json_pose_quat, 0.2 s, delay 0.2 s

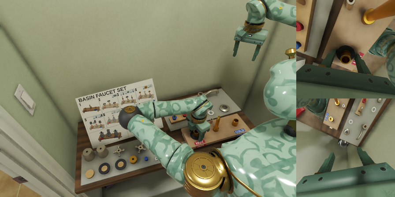R 506 -157 1207, 0 -1 -100, 76 65 0, 70. L 359 113 914, 0 0 -100, -96 -27 0, 59. Base. Camera -97 381 1675, 71 -9 -70, -23 -97 -10
{"right": {"position": [0.506, -0.157, 1.207], "rotation": [0.004, 0.421, 0.907, -0.003], "gripper": 0.070}, "left": {"position": [0.359, 0.113, 0.914], "rotation": [0.001, -0.797, 0.604, 0.002], "gripper": 0.059}, "base": [0.000, 0.000, 0.000]}

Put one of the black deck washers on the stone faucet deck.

{"left": {"position": [0.358, 0.114, 0.916], "rotation": [0.003, -0.796, 0.605, 0.004], "gripper": 0.065}}
